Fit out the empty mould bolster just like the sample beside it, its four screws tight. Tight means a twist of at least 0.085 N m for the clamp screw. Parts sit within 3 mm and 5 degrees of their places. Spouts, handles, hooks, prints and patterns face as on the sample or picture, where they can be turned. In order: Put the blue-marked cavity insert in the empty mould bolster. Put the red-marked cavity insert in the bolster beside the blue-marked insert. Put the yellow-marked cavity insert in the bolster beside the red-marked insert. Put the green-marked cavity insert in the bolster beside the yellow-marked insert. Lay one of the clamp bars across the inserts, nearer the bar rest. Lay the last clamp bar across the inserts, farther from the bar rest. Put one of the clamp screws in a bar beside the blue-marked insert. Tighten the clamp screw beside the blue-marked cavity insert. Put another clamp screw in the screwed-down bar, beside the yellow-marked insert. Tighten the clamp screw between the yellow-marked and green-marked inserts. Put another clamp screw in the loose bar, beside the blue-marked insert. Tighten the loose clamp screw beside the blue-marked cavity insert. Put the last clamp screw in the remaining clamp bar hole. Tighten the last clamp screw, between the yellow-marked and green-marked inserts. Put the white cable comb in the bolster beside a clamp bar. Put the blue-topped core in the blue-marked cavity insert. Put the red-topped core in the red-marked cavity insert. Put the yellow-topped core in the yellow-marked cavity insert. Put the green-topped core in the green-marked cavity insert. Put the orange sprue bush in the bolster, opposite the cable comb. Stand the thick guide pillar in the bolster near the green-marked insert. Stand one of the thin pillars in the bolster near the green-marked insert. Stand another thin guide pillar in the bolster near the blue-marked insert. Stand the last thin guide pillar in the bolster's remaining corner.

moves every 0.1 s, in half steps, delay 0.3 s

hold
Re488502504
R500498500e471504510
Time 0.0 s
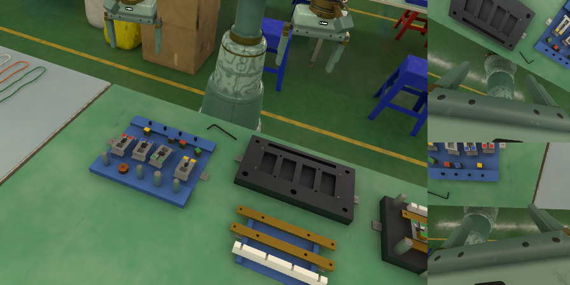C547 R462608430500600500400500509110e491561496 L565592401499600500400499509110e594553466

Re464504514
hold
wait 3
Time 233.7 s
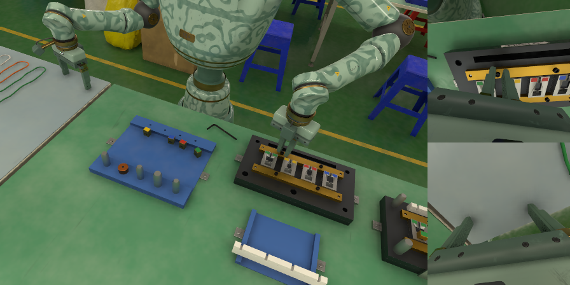C547 R401663461500600500419500559110e456618507 L569652387499600500579501438014e625578428

L494444471500484500500
L487438438502464499500e494476437
L481454403502436499500e478480412
L476474382500412500500e466478398
L476488372500402500500e454488402
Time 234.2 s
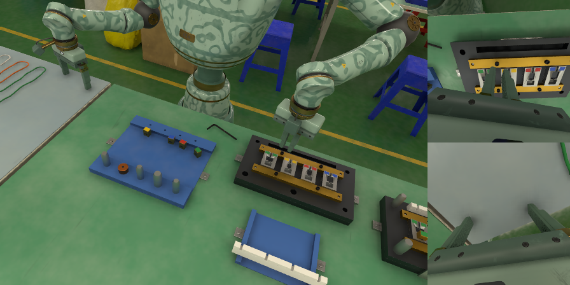C547 R401663461500600500419500559110e456617507 L567641380499600500586501449014e626573421

L476494369499398498500e440510417
L477496370497396500500e429534431
L476498372497398500500e416546440
L474502373498400501500e403544441
L473504374497402500500e392532440
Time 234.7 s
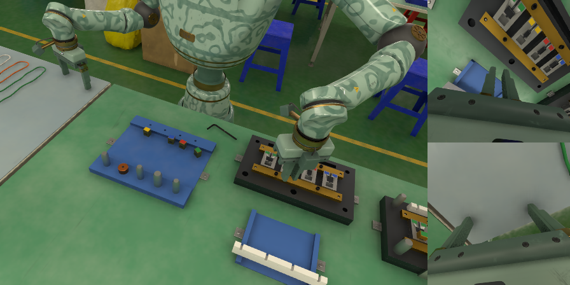C547 R401663461500600500419500559110e456617507 L561638346500600501594500535014e612574397

L476508387497418500500
L480512405497440500500
L483520430499466498500
L487524453499488498500
L492524475
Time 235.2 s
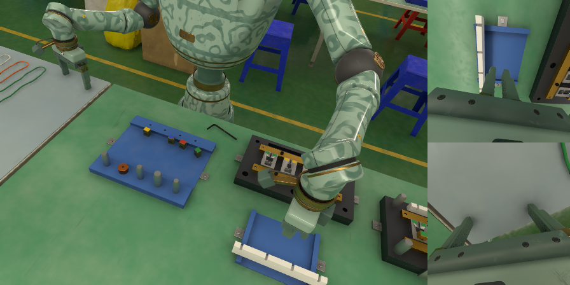C547 R401663461500600500419500559110e456618507 L555639314499600501540499591014e584580381

L496518493
hold
L500504503
hold
hold
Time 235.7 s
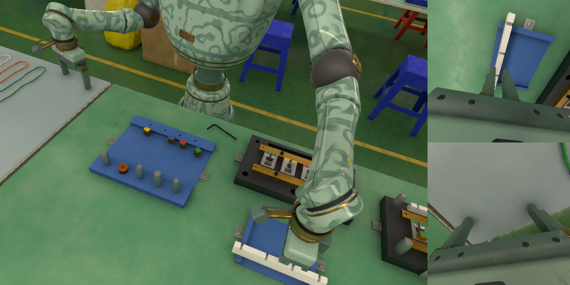C547 R401663461500600500419500559110e456618507 L553643308499600501535499594014e573578376

L500516500500500500512
L500530500
L498536501
L500536500
L500528500
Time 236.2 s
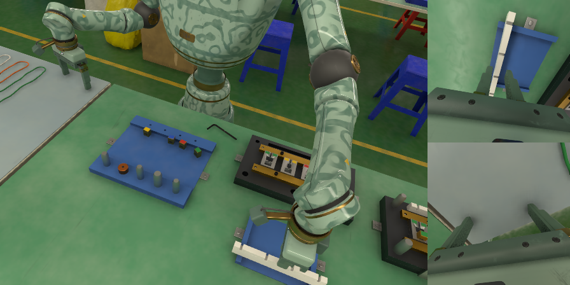C547 R401663461500600500419500559110e456618507 L553647308499600501535499594026e572579376

L500518500
hold
hold
hold
hold
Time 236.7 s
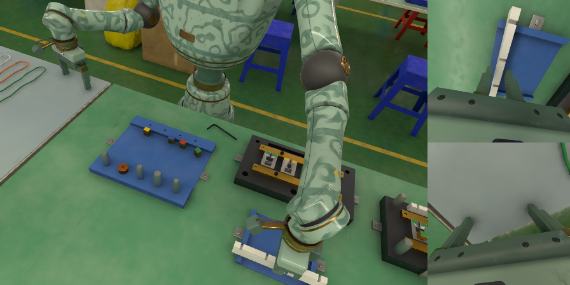C547 R401663461500600500419500559110e456618507 L553654308499600501535499594026e568579376

L498500501500500500474
hold
hold
hold
hold
hold
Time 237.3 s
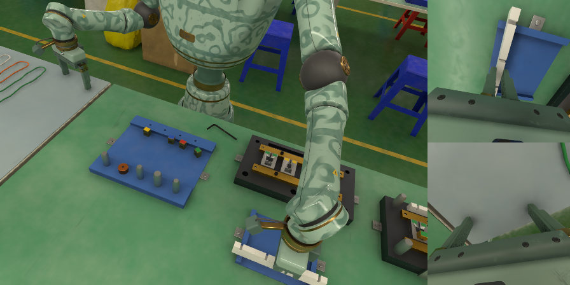C547 R401663461500600500419500559110e456618507 L553654308499600501535500594012e568579376

L501480502
L504462507
L513448528
L521444553
L530454576
L535472588
L537486597
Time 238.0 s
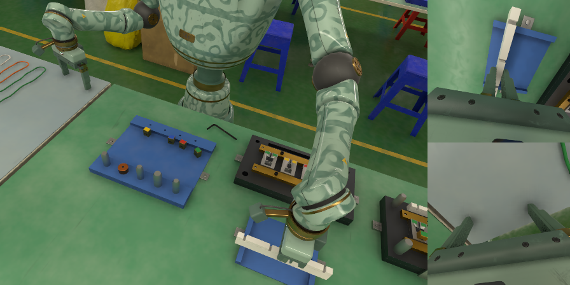C547 R400663461500600500419500559110e456618507 L555644314500600500535500594012e582582381

L537494597
L537498597
L536498598
L536498598e571446550
L536498598e560462559
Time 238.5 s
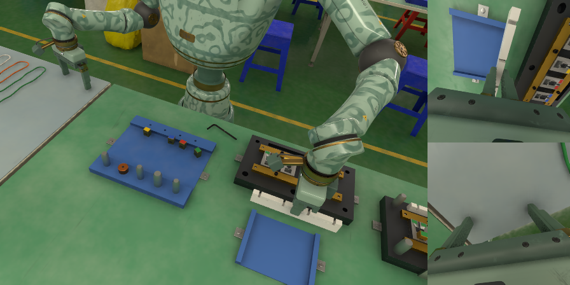C547 R401663461500600500419500559110e456618507 L565641339499600500535500594012e609575395

L534500597e551484572
L536500598e542504587
L539502596
L540504594499498498500
L535508585e520516604
